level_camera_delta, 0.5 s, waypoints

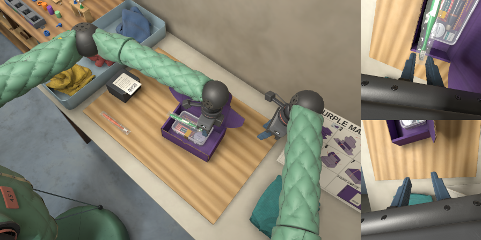R 278 846 415, -31 95 9, 53 10 84, 40. L 85 893 444, -4 100 -8, 48 9 88, 21. Base. Camera 1108, -1 88 48, 100 1 0

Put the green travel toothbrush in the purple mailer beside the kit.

R500500500500500500500 L499627491500501500495 B500500500
